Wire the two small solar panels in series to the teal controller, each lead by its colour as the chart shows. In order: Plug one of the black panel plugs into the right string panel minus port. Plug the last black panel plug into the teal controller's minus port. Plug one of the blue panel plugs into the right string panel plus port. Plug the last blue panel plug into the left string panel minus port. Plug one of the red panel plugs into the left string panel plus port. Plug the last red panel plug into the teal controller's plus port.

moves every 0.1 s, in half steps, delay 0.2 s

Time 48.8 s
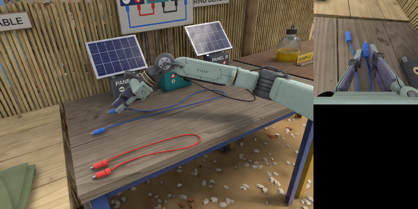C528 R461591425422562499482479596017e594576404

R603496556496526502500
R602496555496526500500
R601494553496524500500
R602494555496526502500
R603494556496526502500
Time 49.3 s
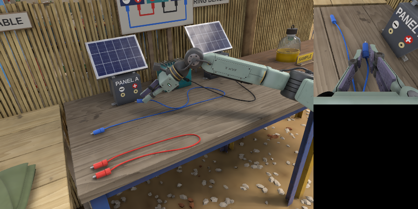C528 R487590439422561515505482598017e616577400

R602496555496526500500
R601496553496526500500
R601496553496526502500
R599496554496524502500
R602496555496526502500
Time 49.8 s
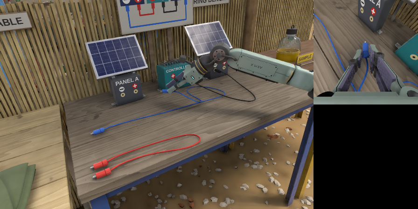C528 R514589454427561531528486595017e634578392

R602494555495526503500
R604494555496526502500
R601494553496526500500
R601496553496526500500
R603494554496526502500
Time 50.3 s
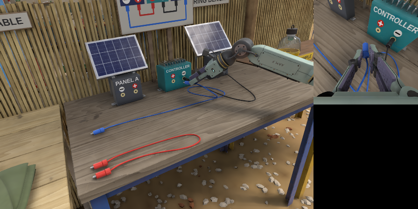C528 R541587468434561544549490586017e645578384

R603496554496526502500
R602496555496526502500
R604494555496526502500
R601494553496526502500e512496489
R603494554496528500500
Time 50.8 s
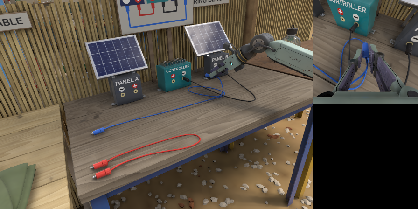C528 R568586482445561556568495573017e652577378

R601496553496528500500
R586498547496532502500
R572502545496534502500
R560512561496528502500
R549524576498518501500
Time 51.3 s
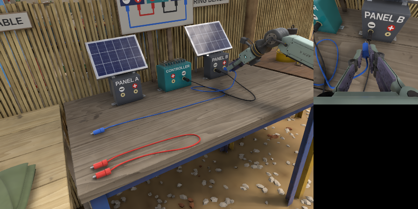C528 R592585495460563566585499553017e654574377

R523532569500514500500
R501528554500512500500
R493516529
hold
R498502501
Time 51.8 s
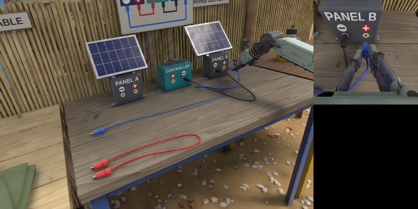C528 R598591510468564570591500542017e646573384

hold
hold
R495502507499502498500
R490502515497504499500
R489502517
